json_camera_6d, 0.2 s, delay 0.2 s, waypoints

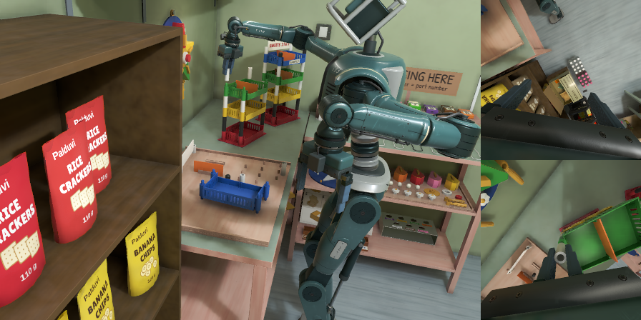R -60 -400 1845, -18 84 51, 73 -24 64, 19. L 186 83 956, -8 90 43, 63 37 -68, 110. Base. Camera 1580, 7 -90 -42
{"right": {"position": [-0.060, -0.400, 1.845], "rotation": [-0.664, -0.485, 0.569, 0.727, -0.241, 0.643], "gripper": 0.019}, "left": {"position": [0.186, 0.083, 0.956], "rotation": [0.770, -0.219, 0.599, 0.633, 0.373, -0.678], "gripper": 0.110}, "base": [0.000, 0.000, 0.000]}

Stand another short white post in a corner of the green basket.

{"right": {"position": [-0.060, -0.397, 1.847], "rotation": [-0.663, -0.485, 0.571, 0.727, -0.234, 0.645], "gripper": 0.007}, "left": {"position": [0.186, 0.083, 0.956], "rotation": [0.771, -0.224, 0.597, 0.633, 0.375, -0.677], "gripper": 0.110}, "base": [0.000, 0.000, 0.000]}
